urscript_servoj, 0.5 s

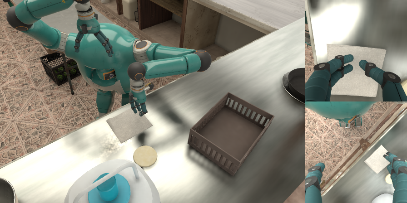R joints 161 36 -69 83 136 -108 5, 298 58 296, 0 0 -100, 0 100 0, 126, tips 0 -75 146, 12 74 147, -12 74 147. L joints 110 93 -63 128 -70 95 108, 391 262 46, 0 0 -100, 71 71 0, 11, tips 0 15 145, 12 -13 146, -12 -14 146. Torso joints 385. Camera 1063 426 816, -69 -11 -71, -15 99 0
servoj([2.8045, 0.6351, -1.1963, 1.4555, 2.3706, -1.8819, 0.0828]) # right
rq_move(0) # right
set_thumb([0.000, -0.075, 0.146]) # right
set_index([0.012, 0.074, 0.147]) # right
set_middle([-0.012, 0.074, 0.147]) # right
servoj([1.9181, 1.6186, -1.0942, 2.2311, -1.2144, 1.6504, 1.8872]) # left
rq_move(232) # left
set_thumb([0.000, 0.015, 0.145]) # left
set_index([0.012, -0.013, 0.146]) # left
set_middle([-0.012, -0.014, 0.146]) # left
set_torso([0.385])

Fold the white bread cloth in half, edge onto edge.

servoj([1.8943, 1.6233, -1.1698, 2.2583, -1.2778, 1.5729, 1.8808]) # left
set_index([0.012, -0.014, 0.146]) # left
